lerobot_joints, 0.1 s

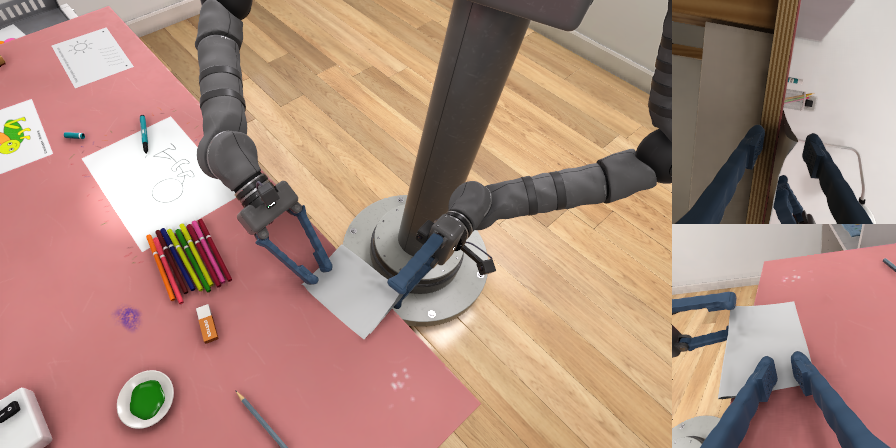R joints 42 37 -68 81 -81 43 -81, 558 -45 20, 19 82 -54, 98 -22 0, 18. L joints 7 28 -63 92 -71 -59 41, 510 91 6, 98 -18 0, 0 0 100, 45. Camera 842 165 696, -48 -29 -83, -53 85 1
{"right_j1.pos": 42.1, "right_j2.pos": 37.2, "right_j3.pos": -67.9, "right_j4.pos": 81.3, "right_j5.pos": -81.5, "right_j6.pos": 43.5, "right_j7.pos": -81.3, "right_grip.pos": 14, "left_j1.pos": 7.3, "left_j2.pos": 28.2, "left_j3.pos": -63.4, "left_j4.pos": 91.9, "left_j5.pos": -70.8, "left_j6.pos": -59.5, "left_j7.pos": 41.5, "left_grip.pos": 37}

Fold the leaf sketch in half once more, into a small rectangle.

{"right_j1.pos": 42.0, "right_j2.pos": 37.2, "right_j3.pos": -68.1, "right_j4.pos": 81.3, "right_j5.pos": -81.7, "right_j6.pos": 43.4, "right_j7.pos": -81.1, "right_grip.pos": 14, "left_j1.pos": 7.3, "left_j2.pos": 28.2, "left_j3.pos": -63.4, "left_j4.pos": 91.9, "left_j5.pos": -70.8, "left_j6.pos": -59.5, "left_j7.pos": 41.5, "left_grip.pos": 4}
